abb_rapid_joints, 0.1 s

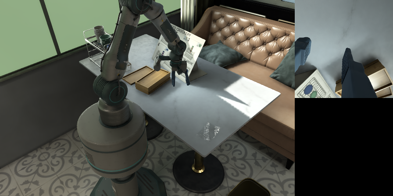R joints 0 22 125 7 33 -53, 455 15 862, -1 6 -100, -74 67 5, 68. Torso joints 120. Base. Camera -378 -877 1717, 45 65 -62, 78 -62 -7
MoveAbsJ [0.0,22.4,125.3,6.6,32.8,-53.2], vmax, fine, tool0;
g_MoveTo 67.7;
Set_torso [120.1];
Set_base [0.0,0.0,0.0];

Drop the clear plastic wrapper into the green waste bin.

MoveAbsJ [-3.7,22.5,124.9,5.5,33.1,-58.0], vmax, fine, tool0;
g_MoveTo 64.5;
Set_base [0.0,-0.2,0.0];
